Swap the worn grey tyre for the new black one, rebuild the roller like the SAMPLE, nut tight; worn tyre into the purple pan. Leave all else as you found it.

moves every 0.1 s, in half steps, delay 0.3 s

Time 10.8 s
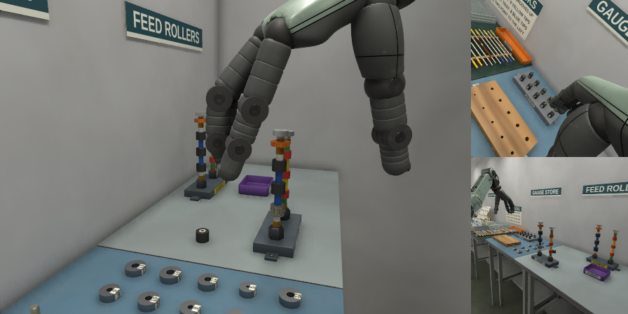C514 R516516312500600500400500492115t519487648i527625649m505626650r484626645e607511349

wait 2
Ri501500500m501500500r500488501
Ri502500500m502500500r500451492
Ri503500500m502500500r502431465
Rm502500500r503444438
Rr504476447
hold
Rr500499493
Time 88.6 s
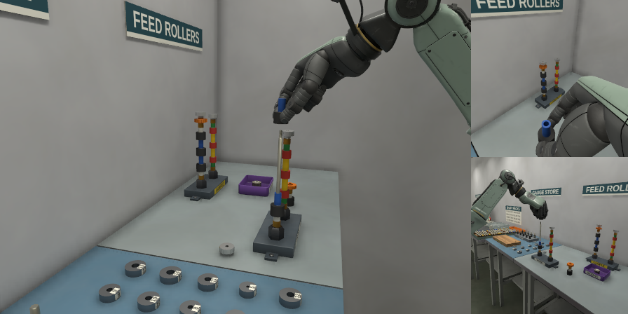C514 R524517404444582491484500599011t519536649i521577650m508554576r487552567e629529375

R502516496
R500518496
R500520498
R500520500
R500518500
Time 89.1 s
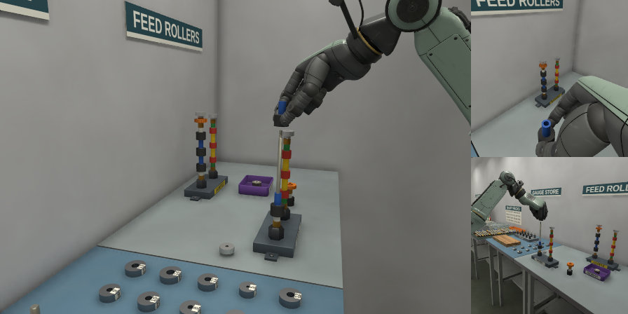C514 R524519403443582491484500599011t520536648i521577650m508554576r487552567e630529375

R500514500
R500512500
R500508500
hold
hold
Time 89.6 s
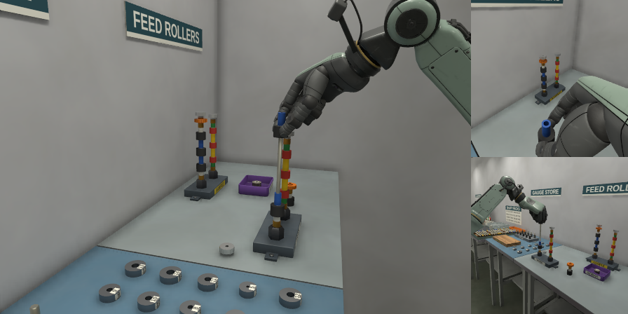C514 R524524403443582491484500599011t520536648i521577650m508554576r487552567e634530375

R500506500
R500514500
R500530500
R500546500
R500562500
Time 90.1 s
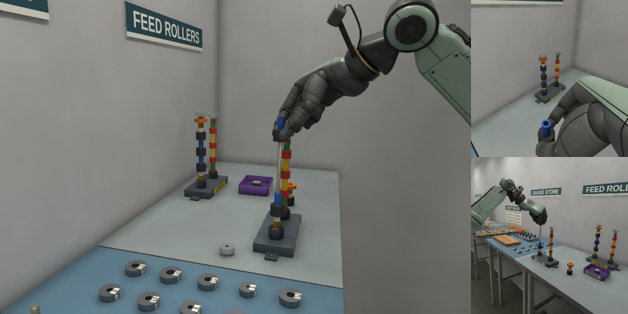C514 R524526403444582491484500599011t519536648i521577650m508554576r487552567e635530375

R500574500t503510498
R500574500
R500568500
R500550500
R500530500
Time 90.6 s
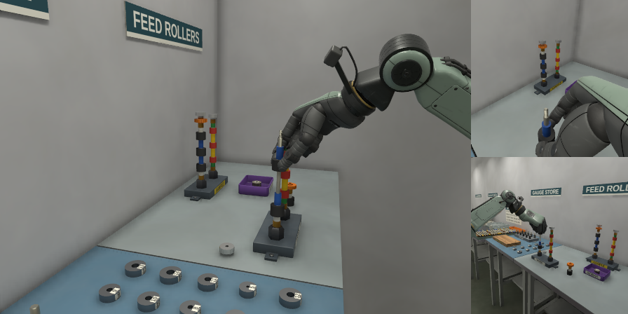C514 R524544403444582490483500599011t520536648i521577650m508554576r487552567e644531374

R500514498
hold
hold
R500500500t501508498i501492498
R500498500t500503499i500497499
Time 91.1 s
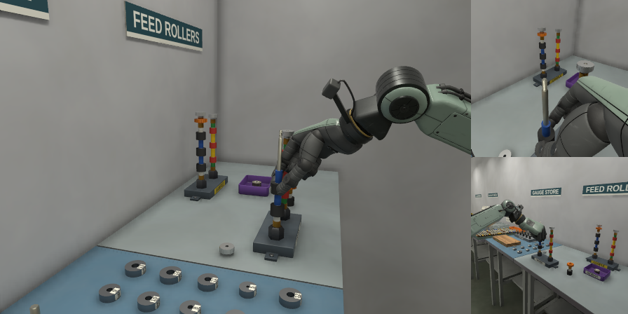C514 R524551403443582491484500599011t521536649i521577650m508554576r487552567e647531374

Rt500499500i500501500
hold
Rt500499500
Ri500501500
Rt501497500i500503500
R504498500t500493500i499507500m500499504r500498503
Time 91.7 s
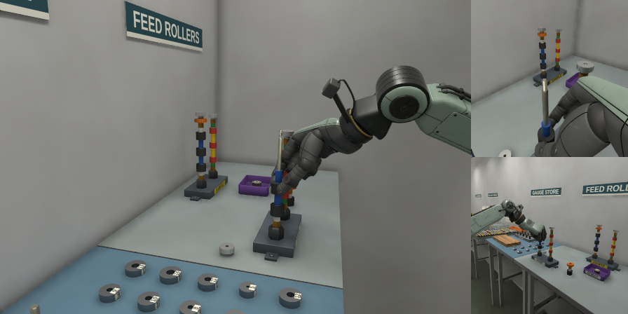C514 R524551403444582491484500599014t520534649i521579650m508554576r487552567e647531374

R524498504t500490500i499509500m500498508r500497507
R546496509t499490500i499509500m500498509r500497508
R559486522m500500507r500499507
R564476536m500500505r500500505
R563466550m500500504r500500503
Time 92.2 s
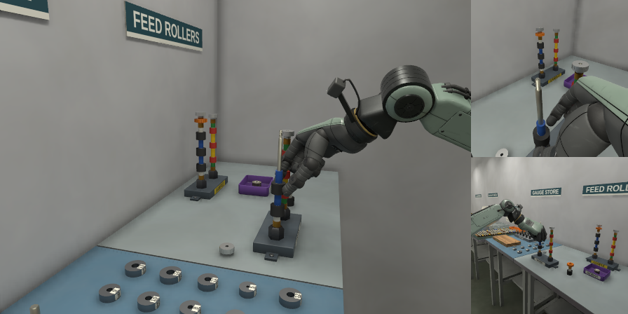C514 R527551404444582490484500599026t520525649i520588650m508552582r487549573e649531374

R560458562
R560456566
R560456568r500500501
R560454568
R562456566
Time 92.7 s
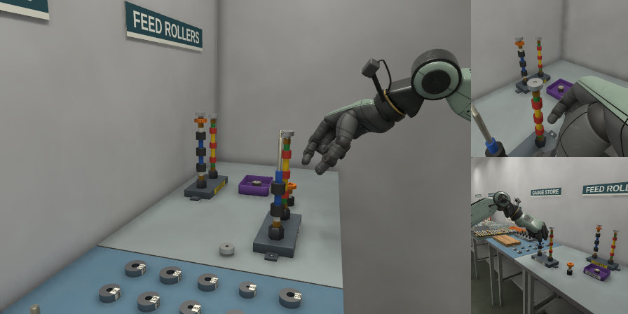C514 R546541419443582490483500599032t520521649i520592650m508552589r487549579e662531370

R560460566
R556466568
R542488567
R526516566
R502550556
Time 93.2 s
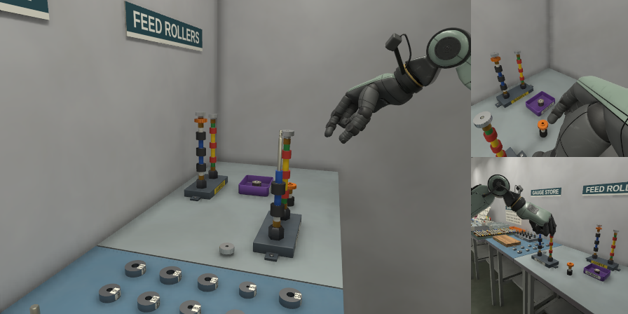C514 R562529438443582490483500599032t520521649i520592650m508552589r487549580e659531367

R483574547
R473586538
R470592532
R468594528
R466592528
